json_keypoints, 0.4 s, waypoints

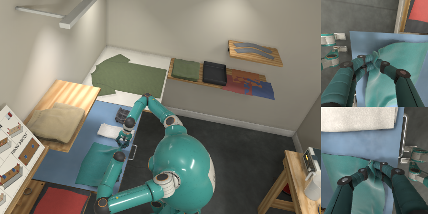R 402 -186 859, 18 0 -98, -98 0 -18, 1, tips 0 -13 146, 12 3 148, -12 6 147. L 400 104 859, 20 0 -98, 98 -1 20, 1, tips 0 10 146, 12 -9 146, -12 -7 147. Base. Camera 143 1099 2351, 2 -77 -64, -98 -14 13
{"right": {"points": [379.8, -186.3, 977.0, 412.2, -185.9, 861.0, 391.8, -185.9, 857.1], "thumb": [0.0, -13.2, 146.2], "index": [11.5, 3.2, 147.6], "middle": [-11.5, 6.2, 147.2]}, "left": {"points": [376.3, 104.5, 976.9, 410.2, 103.9, 861.3, 389.3, 104.0, 857.1], "thumb": [0.0, 10.2, 145.5], "index": [11.5, -9.3, 146.2], "middle": [-11.5, -6.9, 146.8]}, "base": [0.0, 0.0, 0.000]}

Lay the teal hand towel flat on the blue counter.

{"right": {"points": [368.4, -187.0, 966.8, 398.4, -186.6, 850.2, 378.7, -186.6, 846.8], "thumb": [0.0, 4.6, 138.2], "index": [11.5, -11.1, 140.9], "middle": [-11.5, -6.6, 141.0]}, "left": {"points": [365.3, 104.4, 966.8, 396.2, 103.8, 850.4, 376.5, 103.9, 846.9], "thumb": [0.0, -5.7, 138.0], "index": [11.5, 1.8, 141.4], "middle": [-11.5, 6.4, 140.6]}, "base": [0.3, 0.0, 0.000]}
